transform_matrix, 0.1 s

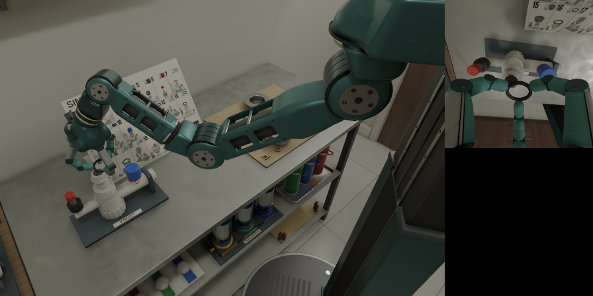R 643 73 196, -1 0 -100, -85 -53 1, 39, tips 0 -28 136, 24 14 136, -24 14 136. Base. Camera 171 529 783, 21 -70 -68, -96 -27 -2
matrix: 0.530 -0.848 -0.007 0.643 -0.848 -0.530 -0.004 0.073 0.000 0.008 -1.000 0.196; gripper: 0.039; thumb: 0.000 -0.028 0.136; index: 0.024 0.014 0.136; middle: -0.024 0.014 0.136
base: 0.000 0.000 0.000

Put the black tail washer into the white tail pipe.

matrix: 0.541 -0.841 -0.003 0.655 -0.841 -0.541 0.002 0.082 -0.003 0.001 -1.000 0.188; gripper: 0.024; thumb: 0.000 -0.026 0.135; index: 0.020 0.011 0.134; middle: -0.020 0.012 0.134
